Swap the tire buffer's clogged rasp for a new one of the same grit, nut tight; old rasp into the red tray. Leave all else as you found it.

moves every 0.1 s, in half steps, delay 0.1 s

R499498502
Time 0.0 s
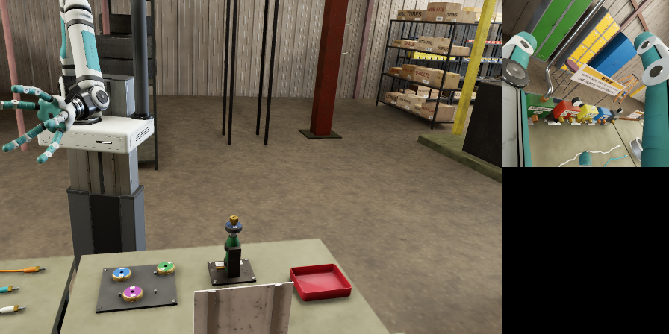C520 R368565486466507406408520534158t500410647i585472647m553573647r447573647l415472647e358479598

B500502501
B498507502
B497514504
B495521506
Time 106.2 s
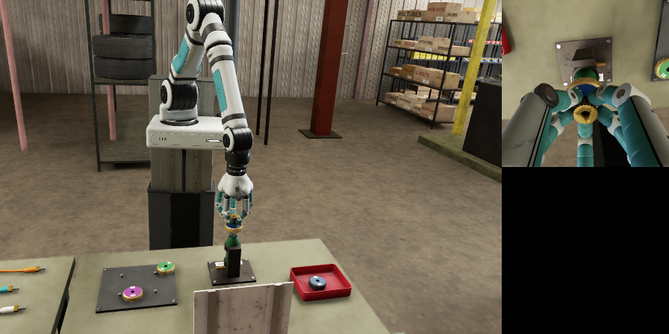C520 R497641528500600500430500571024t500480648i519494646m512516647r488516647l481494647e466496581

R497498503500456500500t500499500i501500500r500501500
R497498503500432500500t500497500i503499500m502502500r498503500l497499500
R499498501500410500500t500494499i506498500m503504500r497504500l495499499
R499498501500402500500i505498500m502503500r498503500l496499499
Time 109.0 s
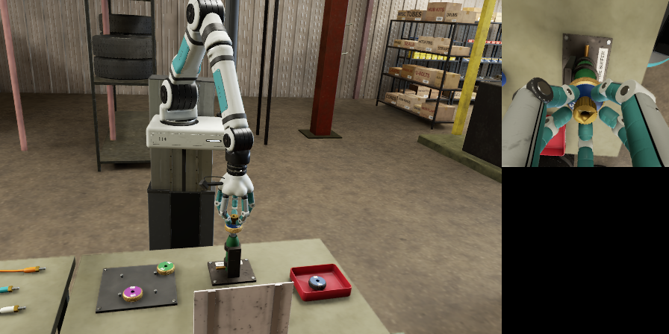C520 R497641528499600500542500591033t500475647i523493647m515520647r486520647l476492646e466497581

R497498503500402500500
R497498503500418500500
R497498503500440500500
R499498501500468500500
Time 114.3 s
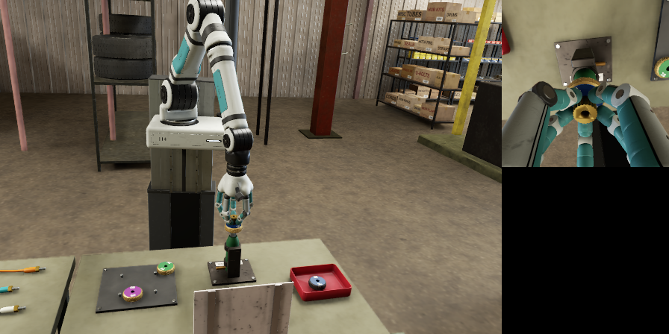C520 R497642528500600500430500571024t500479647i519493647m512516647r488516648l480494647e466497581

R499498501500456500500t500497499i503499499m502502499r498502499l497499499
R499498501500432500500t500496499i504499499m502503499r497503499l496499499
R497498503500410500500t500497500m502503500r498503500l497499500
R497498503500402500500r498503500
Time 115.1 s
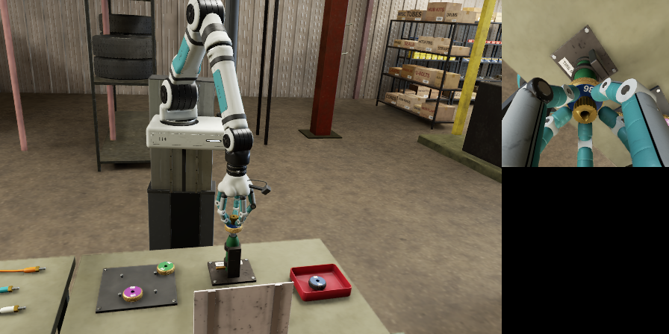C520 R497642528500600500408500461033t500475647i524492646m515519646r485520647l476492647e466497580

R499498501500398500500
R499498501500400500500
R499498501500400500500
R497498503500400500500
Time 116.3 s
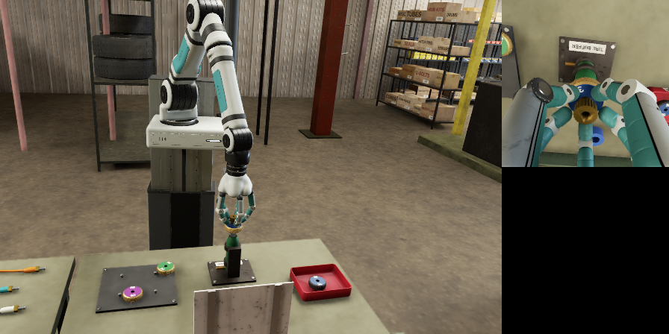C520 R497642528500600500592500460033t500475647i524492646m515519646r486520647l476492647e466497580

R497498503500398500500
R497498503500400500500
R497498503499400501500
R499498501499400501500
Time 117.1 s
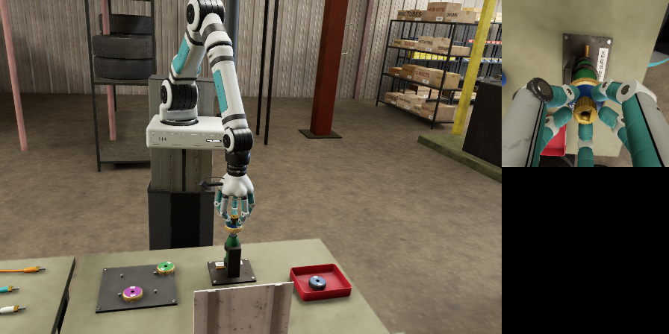C520 R497642528500600500541500591033t500475647i524492646m515519646r486520647l476492647e466497581

R499498501500404500500
R497498503500420500500
R497498503500440500500
R499498501500466500500
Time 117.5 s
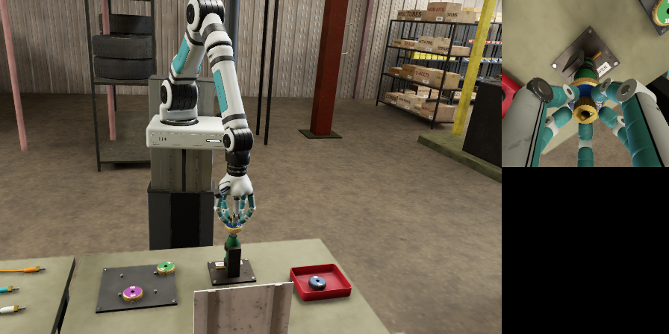C520 R497642528500600500477500597033t500475647i524492646m515519646r486520647l476492647e466497581

hold
hold
hold
R496498501t500504500i497501500m498498500r502496500l504501500
R496498501500504500500t500505500i496501500m497496500r503495500l505502500
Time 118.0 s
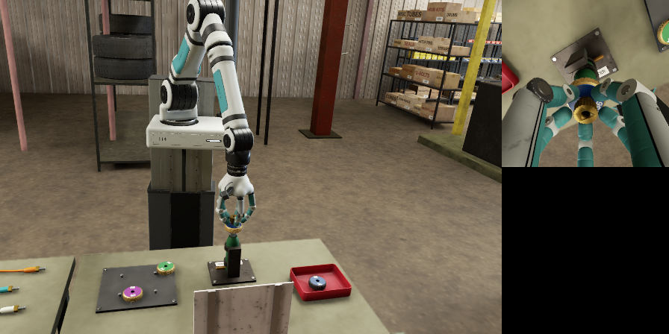C520 R497642528500600500467500595033t500475647i524492646m515519647r486520647l476492647e466497580

R497498503500506500500t500505500r503495500l505502500
R497498503500510500500t500505500i496502500m497496500r504495500l506502500
R497498503499518499500i496502500m497496500r502497499l501500499
R497498503499530499500t500500499i496502500m498498500r501499499
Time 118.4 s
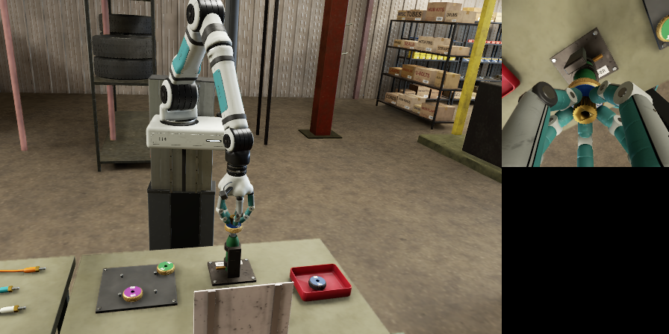C520 R497642528500600500474500596024t500480647i520494647m512516647r488516648l481494648e466497581

R497498503500546500500t500503498i498501498m498497498r503495497l506502497
R499498501500564500500t500507496i493502496m495494495r506491495l511504495
R499498501500582500500t500510496i491503495m493491494r508489494l514505494
R497498503500596500500t500510495i489503494m492490493r508488493l514505493
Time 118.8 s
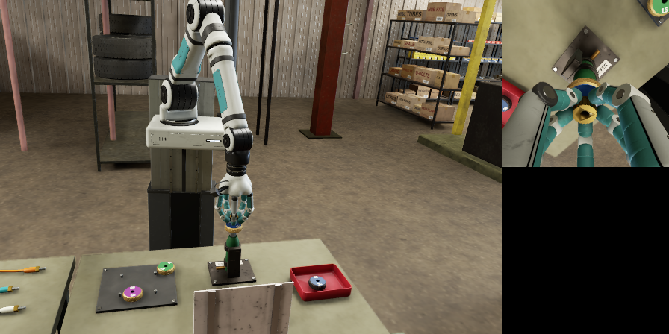C520 R497642528500600500515500599022t500481647i518494646m511515647r489516647l481494647e466497580

R497498503500602500500t500511495i488504494m491489493r508487492l515505493
R497498503500604500500i487504493r509486491l515505492
R497498503500606500500
R497498503500604500500m491488492r508486492
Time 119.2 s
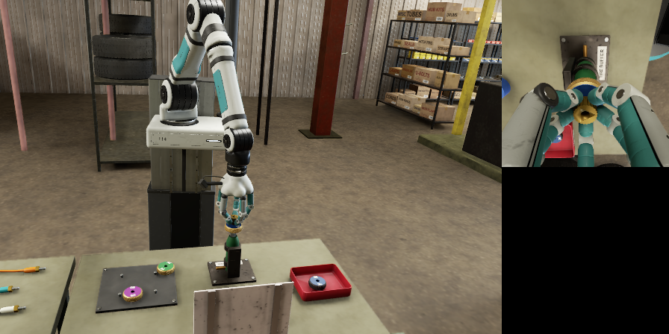C520 R497642528500600500580500560021t500482647i518494646m511515646r490516647l482494647e466497580

R497498503499604499500
R497498503499604499500
R497498503500604500500
R497498503500604500500
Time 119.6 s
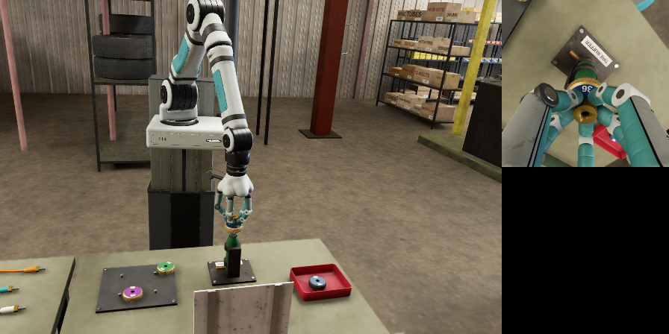C520 R497642528500600499599500484021t500482647i518494646m511515646r490516647l482494647e466497581

R497498503500604500500
R497498503500604500500
R496498501500604500500
R496498501499604499500
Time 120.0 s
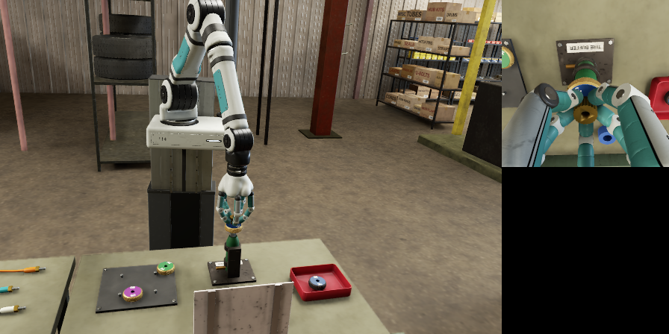C520 R497642528499600500557500418021t500482647i518494646m511515646r490516647l482494647e466497580

R497498503499606499500
R497498503501606499500
R497498503501604499500
R497498503499604499500
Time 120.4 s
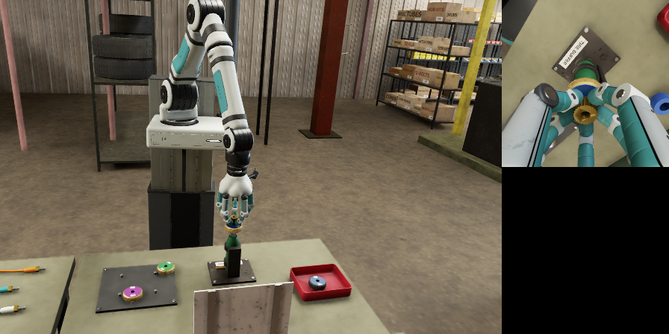C520 R497642528500600500480500402021t500482647i518494646m511515646r490516647l482494647e466497580

R497498503497604500500i488505493r507485491
R497498503500604500500
R496498501500604500500
R496498501500604500500
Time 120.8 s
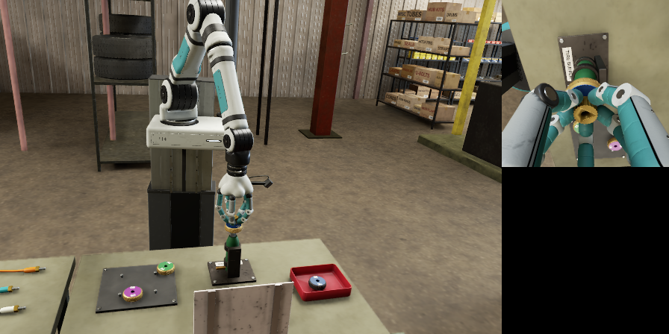C520 R497642528500600500416500446021t500482647i518494646m511515646r490515647l482494647e466497580

R497498503499604499500
R497498503499604499500
R497498503500604500500
R497498503500602500500
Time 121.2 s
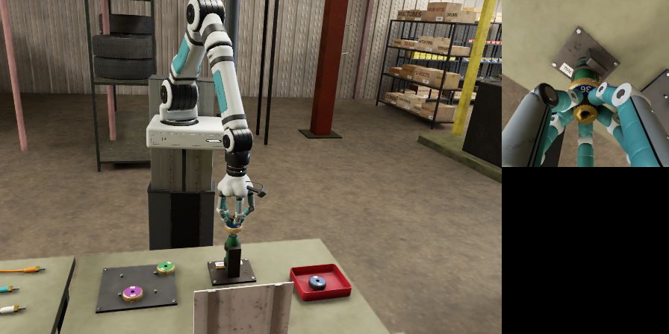C520 R497642528500600500403500522021t500481647i518494646m511515646r490515647l482494647e466497580

R497498503500588500500
R497498503500568500500
R497498503500536500500
R497498503499512501500
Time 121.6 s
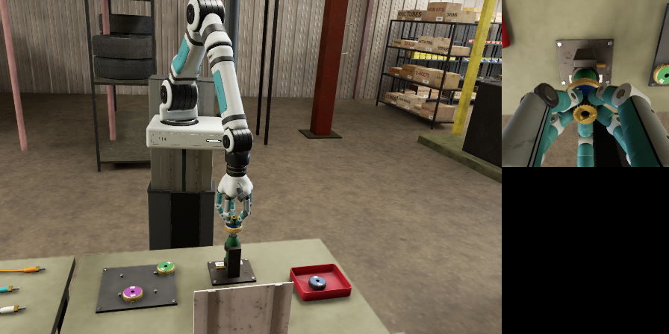C520 R497642528500600500432500573021t500481647i518494646m511515646r489515647l482494647e466497580

hold
Rr507486492
R497498503500498500500t500508496i490504495m493491495r505489495l511504495
R497498503500496500500t500503498i497501498m498497498r502496498l504502498
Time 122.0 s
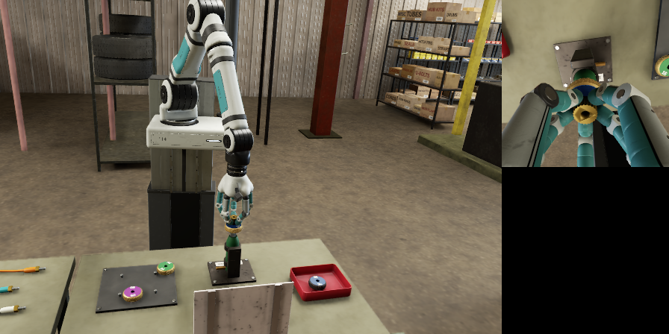C520 R497642528500600500434500575021t500481647i518494646m511515646r489515647l482494647e466497580

R497498503500494500500t500499500i501500500m501500500r500501500l499500500
R497498503500492500500m501500500
R497498503500486500500m500501500r500501500
R497498500500474500500t500499500i501500500m500501500r499501500l499500500
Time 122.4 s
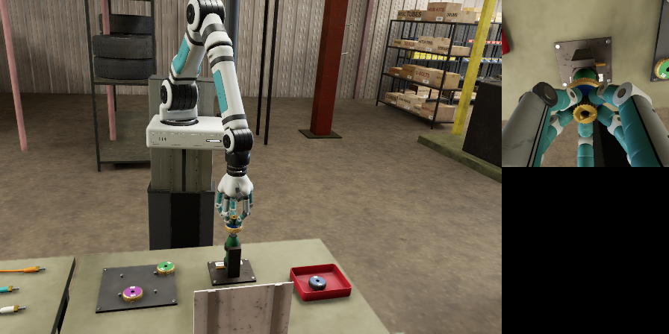C520 R497642528500600500430500571024t500480647i520494646m512516647r489516647l480493647e466497580

R499498501500458500500t500497499i503499499m502503499r498502499l497499499
R497498503500432500500t500495499i505498500m503504499r497504499l495499499
R497498503500410500500i504499500m502503500l496499499
R499498501500400500500t500498500i502499501r498502500l498500500
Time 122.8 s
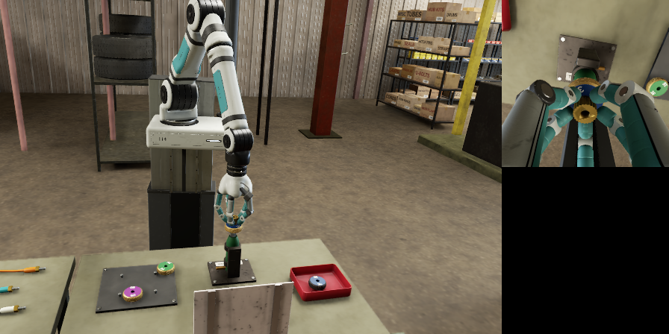C520 R497642528499600500407500536031t500476646i523493646m514519646r487519646l478493647e466497580

R499498501500398500500
R499498501500400500500t500501500i499500500
R499498501500400500500
R497498503500400500500
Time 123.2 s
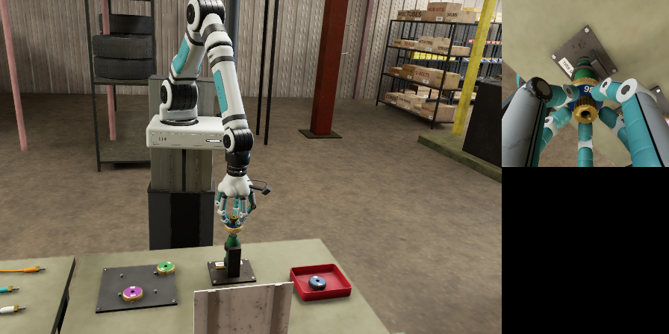C520 R497642528499600500408499461033t500475646i524492647m514520647r485520647l476493647e466497580

R496498501500400500500
R497498500500398500500
R499498501500398500500
R497498503500400500500
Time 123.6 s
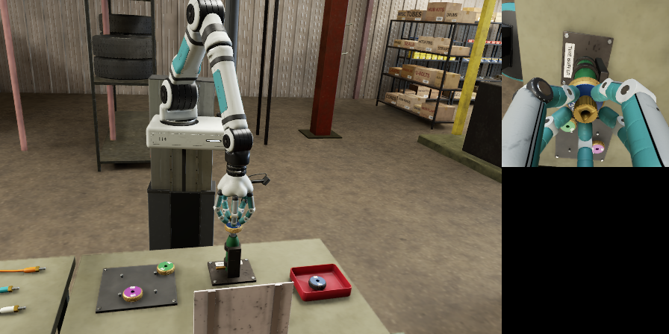C520 R497642528500600499462499407033t500476646i523492646m514520647r485520647l476493647e466497580

R497498503500400500500
R499498501501400501500
R499498501501400501500
R497498503500398500500
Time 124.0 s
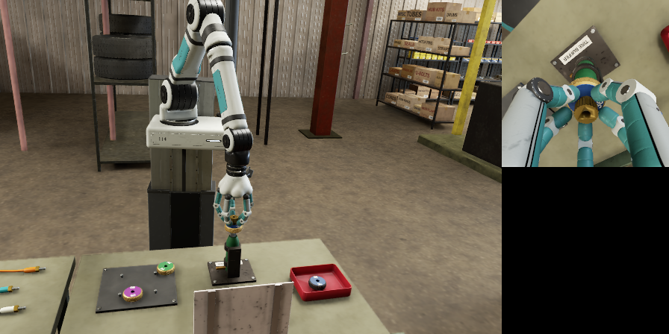C520 R497642528499600500537500407033t500476646i523492646m514520647r485520647l476493647e466497580

R497498503500398500500
R497498503500400500500
R499498501500400500500
R499498501500400500500
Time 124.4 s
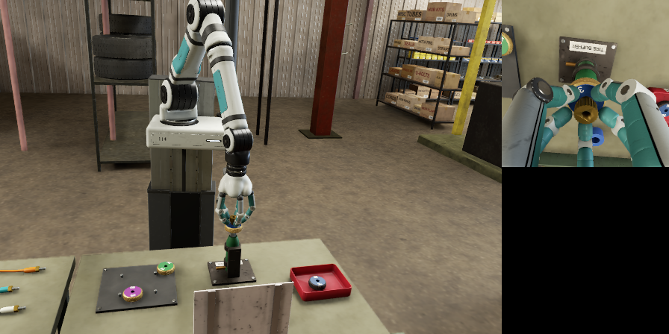C520 R497642528500600500592500460033t500476646i523492646m514520647r485520647l476493647e466497580

R497498503500400500500
R497498503500400500500
R499498501500398500500
R499498501500398500500
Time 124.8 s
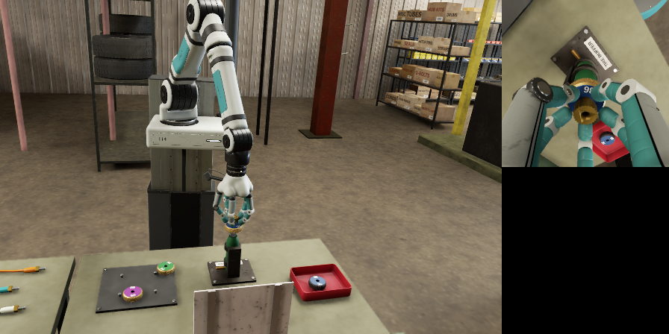C520 R497642528500600500593500536033t500476646i523492646m514520647r485520647l476493647e466497580

R497498503500400500500
R497498503500400500500
R497498503500400500500
R499498501500400500500
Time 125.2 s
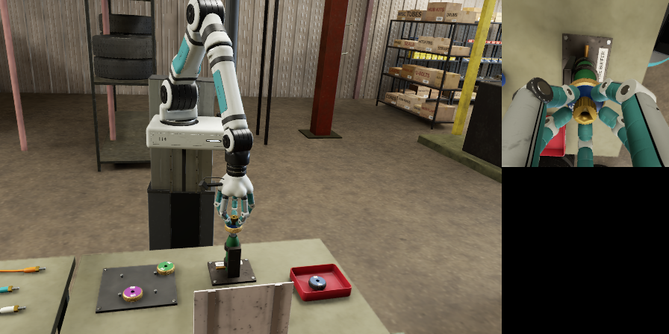C520 R497642528500600500542500591033t500476646i523492646m514520647r485520647l476493647e466497580

R499498501500402500500
R497498503500418500500
R497498503500440500500
R499498501499468499500
